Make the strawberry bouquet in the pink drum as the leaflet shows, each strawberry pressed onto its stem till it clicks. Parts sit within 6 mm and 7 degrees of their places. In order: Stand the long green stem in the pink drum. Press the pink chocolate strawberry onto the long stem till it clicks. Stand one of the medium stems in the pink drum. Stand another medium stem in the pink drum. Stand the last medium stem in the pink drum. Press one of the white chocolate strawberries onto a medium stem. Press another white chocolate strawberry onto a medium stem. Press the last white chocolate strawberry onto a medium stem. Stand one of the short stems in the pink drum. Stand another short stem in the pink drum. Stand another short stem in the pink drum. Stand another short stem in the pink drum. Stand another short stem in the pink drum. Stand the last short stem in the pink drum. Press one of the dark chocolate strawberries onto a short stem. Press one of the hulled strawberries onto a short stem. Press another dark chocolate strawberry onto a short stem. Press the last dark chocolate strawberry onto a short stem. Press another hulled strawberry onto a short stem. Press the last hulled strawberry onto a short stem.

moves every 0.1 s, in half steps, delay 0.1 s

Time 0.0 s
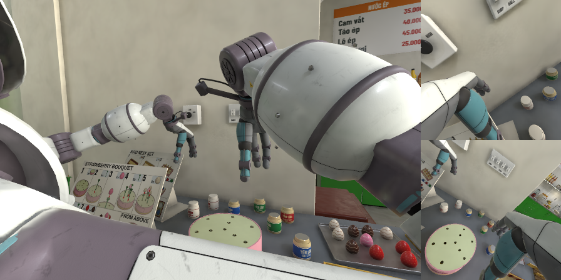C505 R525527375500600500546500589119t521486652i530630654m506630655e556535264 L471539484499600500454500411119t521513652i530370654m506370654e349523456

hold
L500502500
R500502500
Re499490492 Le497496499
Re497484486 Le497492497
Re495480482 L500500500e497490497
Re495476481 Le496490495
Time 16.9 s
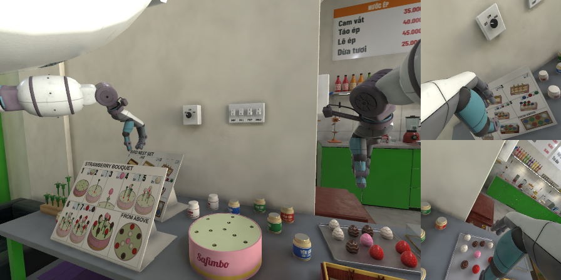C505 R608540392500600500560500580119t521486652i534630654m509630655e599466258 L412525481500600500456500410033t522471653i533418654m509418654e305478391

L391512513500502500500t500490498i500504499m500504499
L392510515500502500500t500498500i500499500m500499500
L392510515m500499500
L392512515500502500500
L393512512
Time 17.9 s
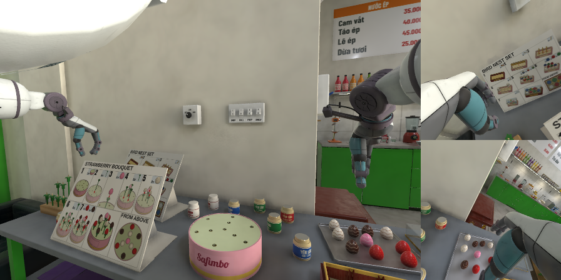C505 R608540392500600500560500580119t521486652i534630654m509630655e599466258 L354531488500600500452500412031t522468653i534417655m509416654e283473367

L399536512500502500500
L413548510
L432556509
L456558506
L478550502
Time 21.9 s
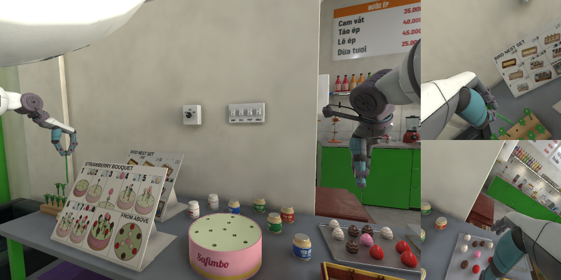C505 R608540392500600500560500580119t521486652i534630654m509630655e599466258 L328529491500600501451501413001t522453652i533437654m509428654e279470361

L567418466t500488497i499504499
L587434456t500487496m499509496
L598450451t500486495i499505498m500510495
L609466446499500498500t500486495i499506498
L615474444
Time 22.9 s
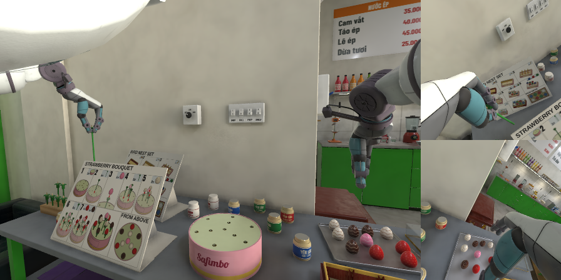C505 R608540392500600500560500580119t521486652i534630654m509630655e599466258 L378504466500600501451501413000t522453652i534438654m510428654e281468365

L618488441
L618488441e543504556
L616488441502502499500e550502558
L616486441e560504564
L618486439499500498500e570506569
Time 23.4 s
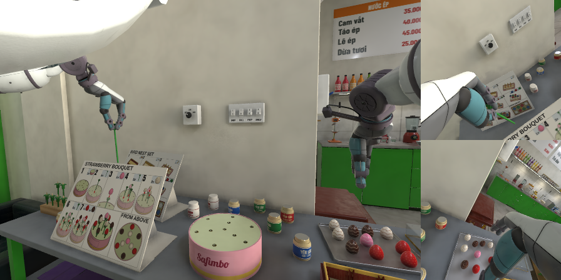C505 R608540392500600500560500580119t521486652i534630654m509630655e599466258 L409501450500600502451502413000t522453652i533437653m509428654e292470379

L618490439e579504573
L618488441e588504573
L619484443e598498572
L618488441500502500500e605498569
L618490439e613498567
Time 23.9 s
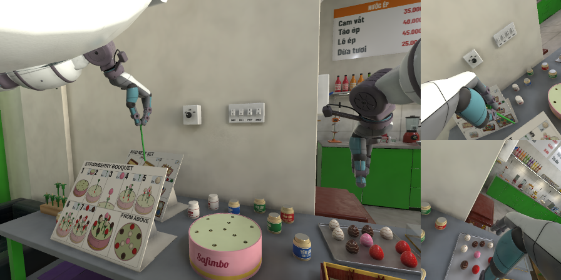C505 R608539392500600500560499580119t521486652i534630654m509630655e599466258 L440496435501600502451502413000t522452652i533437653m509428654e314470398

L618486439e620492561
L618486439e626488555
L618486441502500499500e630488548
L618490441t498486495i500503499e634488540
L618492439e636488531
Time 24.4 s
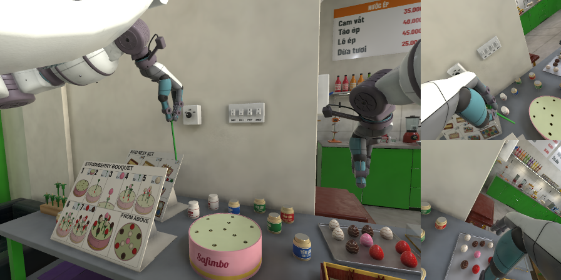C505 R608540392500600500560500580119t521486652i534630654m509630655e599466258 L471493419501600502450503413000t522452652i533437653m509428654e346469414

L616504440e635492521
L614518442e631500512
L603544447m498512494e616516506
L589570454501500498500e594532500
L560596470e560552497
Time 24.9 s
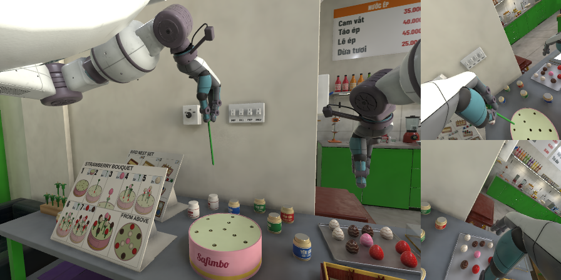C505 R608540392500600500560500580119t521486652i534630654m509630655e599466258 L501497404501600503450503413000t522452652i534437653m509428654e381468419

L533608484e527560494
L510622493e502568493
L502620499i499502500e490566493
L498608501e485560492
L496594501e488552493
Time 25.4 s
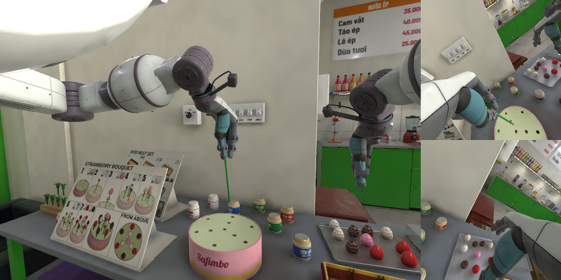C505 R608540392500600500560500580119t521486652i534630654m509630655e599466258 L510525399502600503450504413000t522452652i534438654m508429654e389483418

L499568502e490538495
L498550501t497492498i500500499m500509496e494528495
L500524500502500499500t497491497m500510495
Lt497492498m500509496
Lt497492497
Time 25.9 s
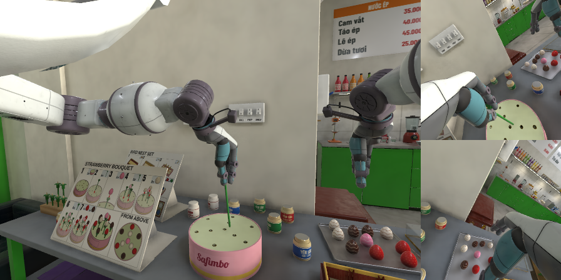C505 R608540392500600500560500580119t521486652i534630654m509630655e599466258 L510542399502600504450504413000t522453652i534437654m508428654e387492416

hold
hold
L499500498503500503500
L498502499507500504500
L499502496508500506500
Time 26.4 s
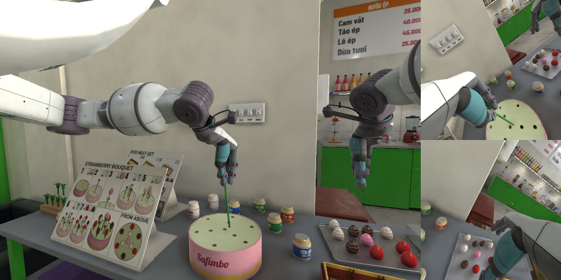C505 R608540392500600500560500580119t521486652i534630654m509630655e599466258 L510542399501600505450505413000t521453652i534437653m508428654e388492416

L499504496509500508500
L499502496509500508500
L499502496509500508500
hold
hold
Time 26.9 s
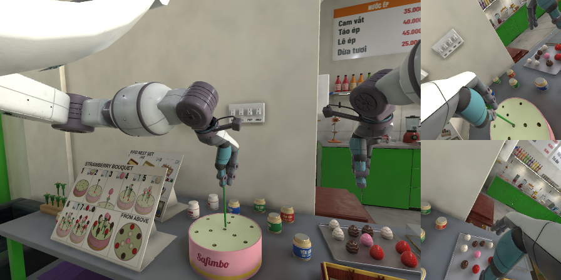C505 R608540392500600500560500580119t521486652i534630654m509630655e599466258 L509542398495599513450509414000t521453652i534437653m508428654e392490416

hold
L500502500i500500501m500510495
L500504500
L499508502
L499510502
L501512502
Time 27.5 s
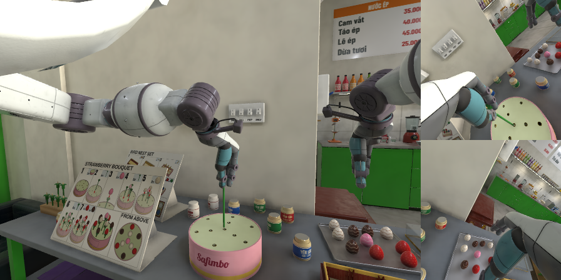C505 R608540392500600500560500580119t521486652i534630654m509630655e599466258 L509543399494599513450509414000t521453652i534436654m508428654e393490416

L500512500
L500512500
L500500500t497490497i499502499m500510495
Lt497489496m500511495
hold
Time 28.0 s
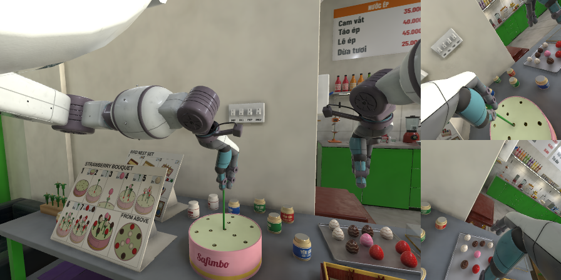C505 R608540392500600500560500580119t521486652i534630654m509630655e599466258 L509544399494599513450509414000t521453652i533437654m509429654e393491416

hold
hold
hold
L499498498t496492497i501500500m499510495
L501496498502500501500i501500500
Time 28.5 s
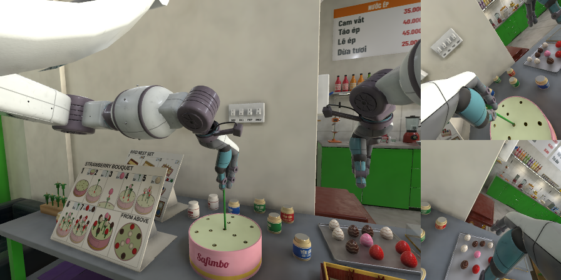C505 R608540392500600500560500580119t521486652i534630654m509630655e599466258 L509544399494599513450509414000t521453652i533437654m509429654e392491416

L501492498503500503500
L501496498t497491497i499500500
L499504498
L499510498
L500512500
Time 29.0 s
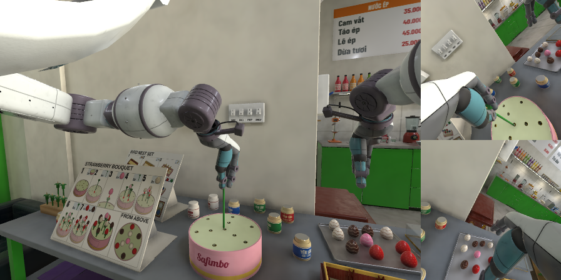C505 R608540392500600500560500580119t521486652i534630654m509630655e599466258 L509544398493599515450509414000t521453652i533437654m509429654e394491416

L500512500
L500500500t497489497i500501500
Lm499510496
Li500502499
Lm499511495
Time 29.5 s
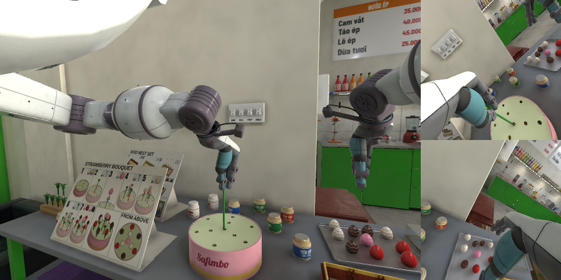C505 R608540392500600500560500580119t521486652i534630654m509630655e599466258 L509544398493599515450509414000t521453653i534437654m509429654e394492416

Lt498489496
hold
L500500500t498492497i500499500m500510495
L502496499
L502494499
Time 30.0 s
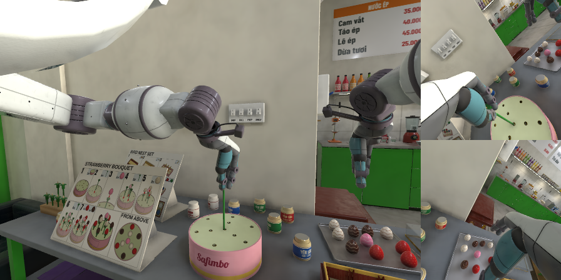C505 R608540392500600500560500580119t521486652i534630654m509630655e599466258 L509544398493599515450509414000t521453652i534437654m508428654e394491416

L502498499
L502506499
L500510500
L500512500
L500512500
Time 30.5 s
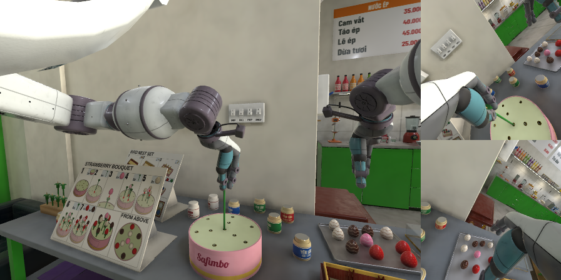C505 R608540392500600500560500580119t521486652i534630654m509630655e599466258 L510545398493599515450509414000t521453652i534437654m509428654e394492416

L500512500
L500510500
L500510500
L500510500
L500512500
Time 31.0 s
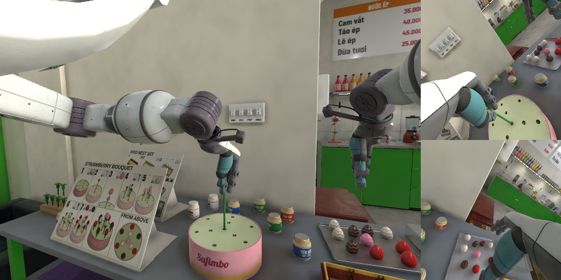C505 R608540392500600500560500580119t521486652i534630654m509630655e599466258 L510548398493599515450509414000t521453652i534437654m509428654e394494415

L500512500
L500512500
L500512500
L500512500e500500500
L500512500
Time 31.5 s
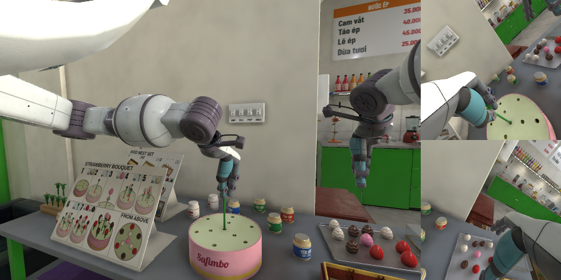C505 R608540392500600500560500580119t521486652i534630654m509630655e599466258 L510551398493599515450509414000t521453652i534437654m509428654e394496415

L500510500
L500512500
L500512500
L500512500
L500510500
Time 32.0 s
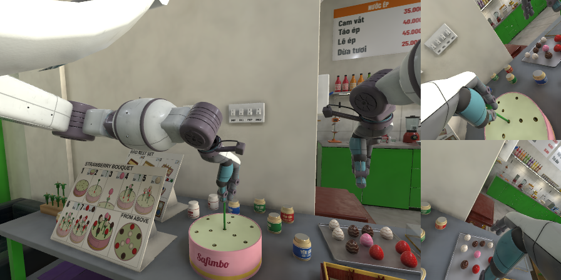C505 R608540392500600500560500580119t521486652i534630654m509630655e599466258 L510554398493599515450509414000t521453652i534437654m509428654e394497415

L500500500t498490497i500501500
Lt498489496i499502500m499511495
hold
hold
Lm500511495
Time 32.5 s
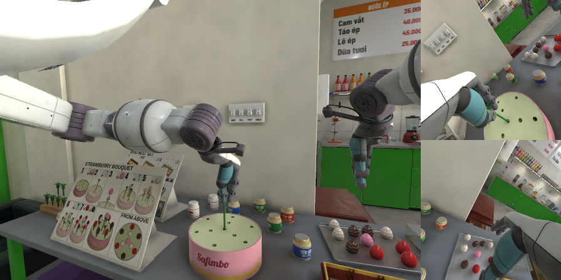C505 R608540392500600500560500580119t521486652i534630654m509630655e599466258 L510554398493599515450509414000t521453652i533437654m508429653e394497415

hold
Rt500501500i500499500m500499500 Lt498490497m500510496
R506506507500504500500t500504501i500496501m500496500 Lt499495499i500501500m500505498
R515516515500512500500t500507501i500493501m500492500 L500502500t500500499i500499500m499500500
R524538524500522500500t500509501i500491501m500490500 Lt500500499
